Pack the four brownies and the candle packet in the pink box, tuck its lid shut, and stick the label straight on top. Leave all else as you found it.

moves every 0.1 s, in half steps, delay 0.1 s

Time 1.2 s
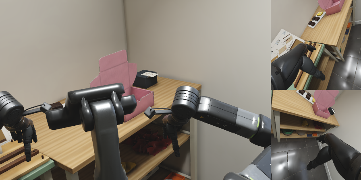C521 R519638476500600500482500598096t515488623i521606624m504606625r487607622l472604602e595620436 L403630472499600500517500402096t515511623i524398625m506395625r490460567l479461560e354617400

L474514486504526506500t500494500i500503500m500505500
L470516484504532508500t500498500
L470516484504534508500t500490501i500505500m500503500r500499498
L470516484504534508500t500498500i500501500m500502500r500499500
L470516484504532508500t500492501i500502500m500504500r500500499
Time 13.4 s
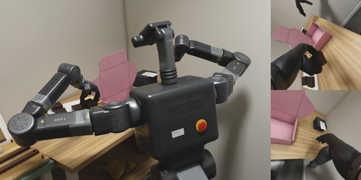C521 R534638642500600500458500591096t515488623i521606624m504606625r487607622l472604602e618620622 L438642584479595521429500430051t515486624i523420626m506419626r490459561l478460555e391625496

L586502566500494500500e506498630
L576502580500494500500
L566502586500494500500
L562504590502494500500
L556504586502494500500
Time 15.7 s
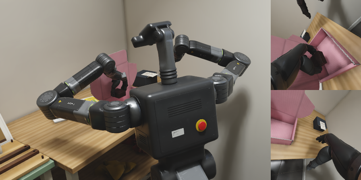C521 R535638642500600500458500591096t515488623i521606624m504606625r487607622l472604602e618620622 L466645617477596519436500424050t515485624i523420626m506420626r490459561l478460555e402626548

L488556508
L486568508500498500500
L490572504e494536482
L496570500e496532484
L500552498
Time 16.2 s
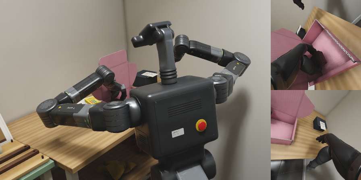C521 R534638642500600500458500591096t515488623i521606624m504606625r487607622l472604602e618620622 L464661619477596518437500423050t515485624i523420626m506420626r490459561l478460555e401634545

L502536498t500497500
L500518498t500499500i500501500m500501500
L500506498t500501500i500499500m500499500
Lt500501500i500498500m500498500
Lt500502500i500497500m500497500
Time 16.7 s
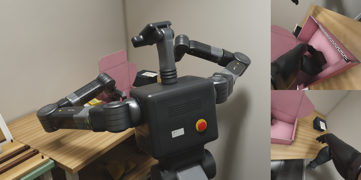C521 R534638642500600500458500591096t515488623i521606624m504606625r487607622l472604602e618620622 L464668619477596518437500423053t515487624i523419626m506419626r490459561l478460555e401638543

Lt500502500i500497500m500497500
Lt500506500i500495500m500495500r500500501l500500501
Lt500506500i500495500m500495500r500500502l500501502
Ll501501503
Lr500500502l501501503
Lr500500502l500500502
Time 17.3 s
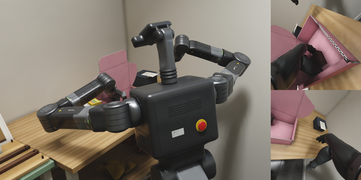C521 R534638642500600500458500591096t515488623i521606624m504606625r487607622l472604602e618620622 L464668619477596518437500423066t514494624i523413626m506412626r490459563l479460557e401638543

Lr500500502
Lr500500502l500500501
hold
Lr500501501
L500494498
L500476498
L500450496
L504420492
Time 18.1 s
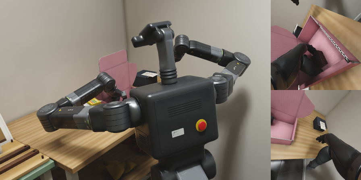C521 R534638642500600500458500591096t515488623i521606624m504606625r487607622l472604602e618620622 L464665620477596518437500423067t515494624i523412626m506412626r490460566l478461559e401636544

L506404482t500503500i500497500m500497500
L492418456498504498500t500505500i500495500m500495500
L472444426498508498500m500496499
L454470406498508496500
L446490398496510496500e460494386
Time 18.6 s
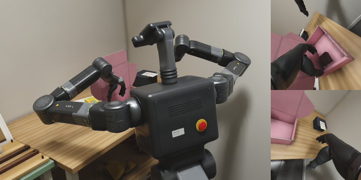C521 R535638642500600500458500591096t515488623i521606624m504606625r487607622l472604602e618620621 L462647611478596519434500425075t514498625i523408626m506408626r490460566l478461559e398628540

L440500400494512496500
L434500406496512496500
L420504420494512496500
L408510436494512496500
L398516468494514496500
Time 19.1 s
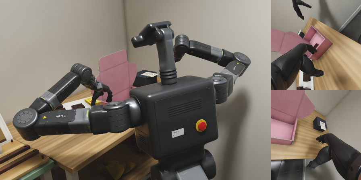C521 R534638642500600500458500591096t515488623i521606624m504606625r487607622l472604602e618620622 L446646586483597518427500432076t515499624i523408626m506408625r490460566l478461559e390627506

L392518496494514498500
L394520524494512498500
L400522546496510498500
L418518568496512498500e496516568
L436514586496514498500e498514598
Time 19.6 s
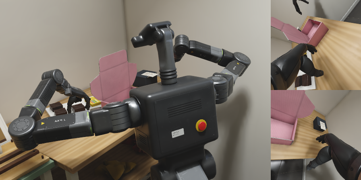C521 R534638642500600500458500591096t515488623i521606624m504606625r487607622l472604602e618620622 L418651587489598515420500441076t515499624i523408626m507408625r490460566l478461559e391629497

L464508600496512498500e504512618
L486504608496512498500e514508628
L504496612496510500500e526500628
L512494608498510500500e534490622
L512496584498508500500
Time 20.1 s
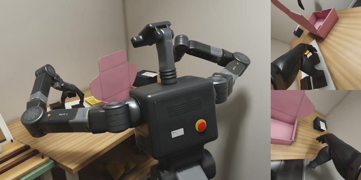C521 R534638642500600500458500591096t515488623i521606624m504606625r487607622l472604602e618620622 L409654614494599512413501450076t515499624i523408626m507408625r490460566l478461559e394632527

L510496560
L506496530500502502500
hold
hold
hold
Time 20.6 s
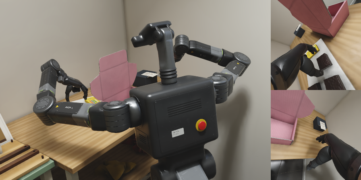C521 R534638642500600500458500591096t515488623i521606624m504606625r487607622l472604602e618620621 L411653628495599511411500454076t515499624i523408626m507408625r490460566l478461559e400629543

hold
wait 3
L502498500
hold
hold
hold
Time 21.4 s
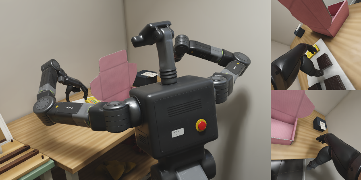C521 R534638642500600500458500591096t515488623i521606624m504606625r487607622l472604602e618620621 L411654628495599511411500454076t515499624i523408626m507408625r490460566l478461559e400630543

L502510498
L502524496
L500540496500498500500
L500546496t500498500i500501499m500503500
L502542498t500496500i500503499m500505500
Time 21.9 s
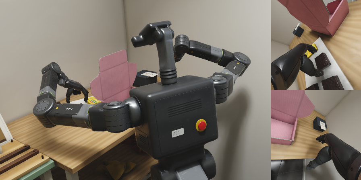C521 R534638642500600500458500591096t515488623i521606624m504606625r487607622l472604602e618620621 L411659628495599511411500454076t515499624i523408626m507408625r490460566l478461559e399632541

L502530498t500496500i500504500m500505500
L500514498t500496500i500506500m500505500
Lt500496500i500506500m500505500
Lt500496500i500505500m500505500
Lt500496500i500505500m500505500
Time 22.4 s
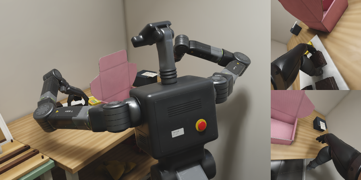C521 R534638642500600500458500591096t515488623i521606624m504606625r487607622l472604602e618620621 L411666628495599511412500453064t515494624i523415625m506415625r490460566l478461559e399636540

Lt500496500i500505500m500505500
Lt500496500i500505500m500501500
Lt500499500i501500500
Lt500495500i500501500m500502500r500500498l501500499
L502494498r500500497l501500497
L502482498i500502500
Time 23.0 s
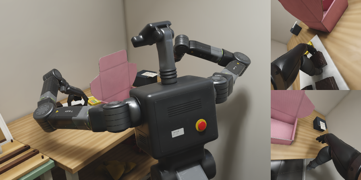C521 R534638642500600500458500591096t515488623i521606624m504606625r487607622l472604602e618620621 L411666628495599511412500453057t515490625i524419625m506419625r490460565l479461559e399636540

L502462498i500503500m500503500r500500497
L502438492r500499498l500499498
L502426478502498500500t501495500r500499498e490466490
L504448444502494500500i500503500m500503499e476482448
L508484410500492500500e468504410
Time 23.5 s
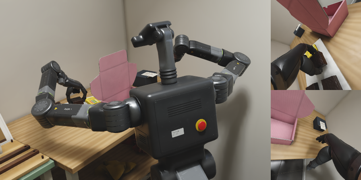C521 R534638642500600500458500591096t515488623i521606624m504606625r487607622l472604602e618620621 L412653625494599512412501452055t515490625i524420625m506420626r490459561l479460555e398631540

L510510392500490500500e468514390
L512518388500490500500e476512384
L520518390498490498500e484502382
L532510396498488498500
L552500408500488498500
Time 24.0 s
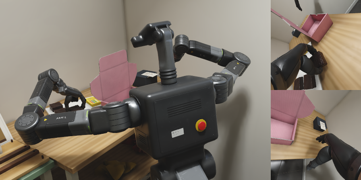C521 R534638642500600500458500591096t515488623i521606624m504606625r487607622l472604602e618620621 L415656597493599511417500444053t515489625i524421625m507421625r490459561l479460555e391632511

L570488420500488500500t499495500r500499499
L588476444498488500500
L598468470498488498500
L604464496500488498500
L604468516500490498500
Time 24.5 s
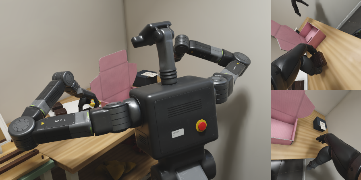C521 R534638642500600500458500591096t515488623i521606624m504606625r487607622l472604602e618620622 L436652581492599510424500435052t515488625i524421625m507421625r490459560l479460555e391629496

L600472536500490500500e498496604
L596478552500488500500t501496500i499503500m500503500e506490622
L590482564500488498500
L582486570500490498500
L578488574500490500500
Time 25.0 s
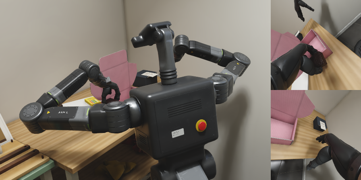C521 R534638642500600500458500591096t515488623i521606624m504606625r487607622l472604602e618620622 L461646594491599508431500428051t515488625i523422626m507421625r490459560l479460555e392627523

L574490572502490500500
L558492556502492500500
L540494538502494500500
L518494518
L504496504
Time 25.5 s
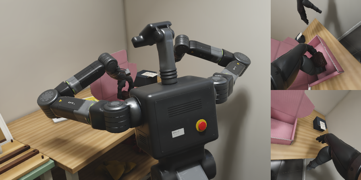C521 R535638642500600500458500591096t515488623i521606624m504606625r487607622l472604602e618620622 L477644609490599508436500423051t515488625i523422626m507422625r490459560l479460555e403625549

Lt499495500
hold
hold
hold
hold
hold
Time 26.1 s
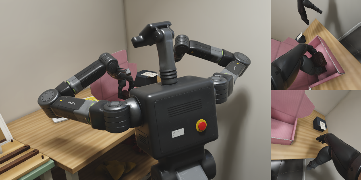C521 R534638642500600500458500591096t515488623i521606624m504606625r487607622l472604602e618620622 L477644610490599508436500423050t514487625i523422626m507422625r490459560l479460555e403625549

hold
L498498496
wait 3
L502514496
L502534494
L502556494
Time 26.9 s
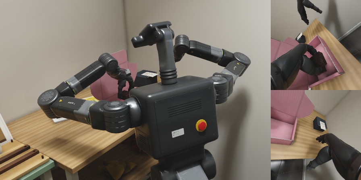C521 R535638642500600500458500591096t515488623i521606624m504606625r487607622l472604602e618620622 L477645609490599508436500423050t514487625i523422626m507422625r490459560l479460555e403625549

L502568494498498500500e494534486
L500572494e494534484
L500568496
L500554496
L500534498t501497500
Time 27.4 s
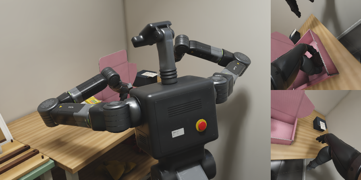C521 R534638642500600500458500591096t515488623i521606624m504606625r487607622l472604602e618620622 L477665608490599507437499422050t514487625i523422626m507422625r490459560l479460555e402636545

L500516498t500499500i500501500m500501500
L500504498t500501500i500499500m500499500
Lt500501500i500498500m500498500
Lt500502500i500497500m500497500
Lt500503500i500497500m500497500
Lt500506500i500493500m500493500r500500501l500500501
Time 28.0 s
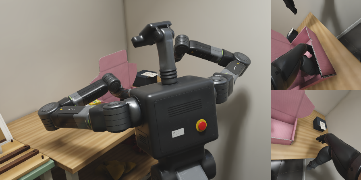C521 R534638642500600500458500591096t515488623i521606624m504606625r487607622l472604602e618620622 L477668608490599507437500422054t515489625i523420626m507420625r490459560l479460555e402637545

Lr500501503l500500502
Lt500502500r500502503
Lr500501503l500500502
Lr500500502
Lr500500502l500500501
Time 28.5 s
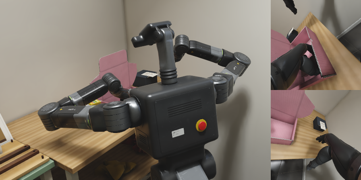C521 R534638642500600500458500591096t515488623i521606624m504606625r487607622l472604602e618620622 L477668608490599507437500422065t514494625i523413626m507413625r490460564l478460558e402637545

Lr500500502
Ll500501501
hold
L500494498
L500476498l501500501
L500450498
L500418496l501500501
L496398494t501505500i500495500m500495500
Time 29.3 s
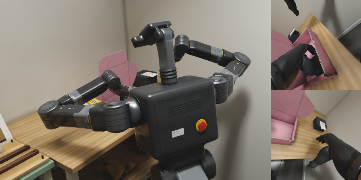C521 R534638642500600500458500591096t515488623i521606624m504606625r487607622l472604602e618620622 L477661608490599507437500422065t514494625i523413626m507413625r490460566l479461559e402632547

L482392482500494500500t501505499
L466400468500486502500e486438478
L450408454500478504500
L442414448500476504500t500501500
L436418450500474504500
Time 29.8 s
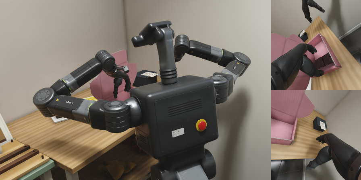C521 R534638642500600500458500591096t515488623i521606624m504606625r487607622l472604602e618620621 L469635601488599507446499416075t515498624i523408626m507408625r490460566l479461560e399617540

L430420454500474504500
L424424462500474504500
L418426468500474504500
L410434480498474504500
L404442492498472504500
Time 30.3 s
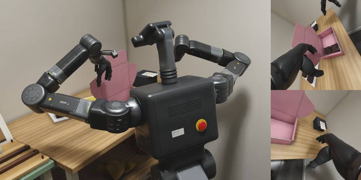C521 R534638642500600500458500591096t515488623i521606624m504606625r487607622l472604602e618620621 L451617592484599504466499406076t515499624i523408626m507408625r490460566l479461560e395610529

L400466512500472506500
L398492530500470506500e494500478
L404520544500470506500
L410536554502468506500
L420548560502470506500
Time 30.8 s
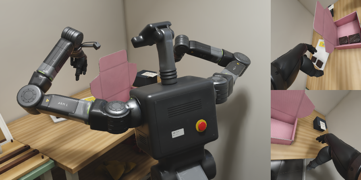C521 R534638642500600500458500591096t515488623i521606624m504606625r487607622l472604602e618621622 L425611596480598499492497400076t515499624i523408626m507408625r490460566l479461560e394609523

L426558562500472506500
L430562564500474506500
L434566564502474506500
L436568564502474506500
L438570566502474506500e508520532
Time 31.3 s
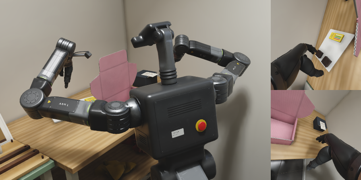C521 R534638642500600500458500591096t515488623i521606624m504606625r487607622l472604602e618620622 L402628614477597492520497402075t515499624i523408626m507408625r490460566l479461560e394616530

L438570566502474506500
L438570566502476506500
L438570566502476506500
L442564562502476506500
L456552548502482506500
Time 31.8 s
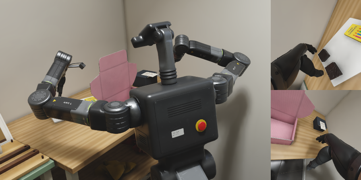C521 R534638642500600500458500591096t515488623i521606624m504606625r487607622l472604602e618620622 L385646632476596487543498410075t515499624i523408626m507408625r490460566l479461560e399621542

L470538534502488504500
L486518518
L498506506502498502500
hold
hold
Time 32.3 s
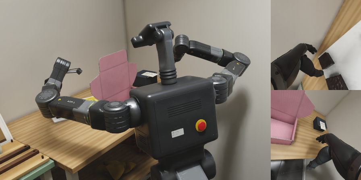C521 R534638642500600500458500591096t515488623i521606624m504606625r487607622l472604602e618620622 L379653638475596485550500413075t515499624i523408626m507408625r490460566l479461560e401623547

hold
hold
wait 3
L504510500
L506526500
L506542498
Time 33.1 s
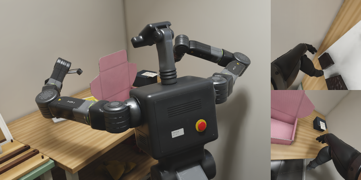C521 R534638642500600500458500591096t515488623i521606624m504606625r487607622l472604602e618620622 L380655638475596486550500413075t515499624i523408626m507408625r490460566l479461560e401625547

L502546498t500497500i500502500m500503500e498516494
L500542498t500495500i500504500m500505500
L500530498t500495500
L502516496t500495500i501504500m500505500
Lt500495500i501504500m500505500
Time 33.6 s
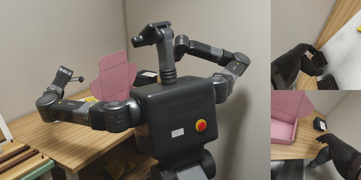C521 R534638642500600500458500591096t515488623i521606624m504606625r487607622l472604602e618620622 L380665638475596486550500413068t515495624i523412626m507412625r490460566l479461560e401628545

L502496498500500500500t500495500i500504500m500505500
Lt500495500i500504500m500505500
Lt500496500i500504500m500505500
Lt500501500i500505500m499500500
Lt500499500i500500499m500501500
Lt500495500i500501500m500502499r500500498l500500499
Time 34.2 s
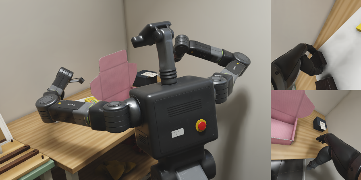C521 R534638642500600500458500591096t515488623i521606624m504606625r487607622l472604602e618620622 L380666638475596485550500413057t515490624i524418626m506418626r490460566l479461560e401628545

L500494498t500493500m500503499r500500497l500500497
L500480500t500494500i500502500
L500462498r500500497l500500497
L504434494i499503500m500503500
L510418482500502500500r500499498l500499498
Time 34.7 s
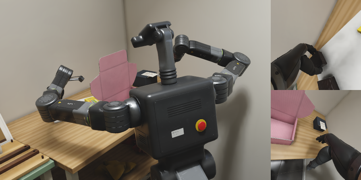C521 R534638642500600500458500591096t515488623i521606624m504606625r487607622l472604602e618620622 L380662638475596485550500413055t516489625i524418625m506418625r490460563l479461557e401627546

L526420456500510500500
L540436428500518500500e470478436
L546446410500522500500
L550454406498522500500
L552458406498522498500
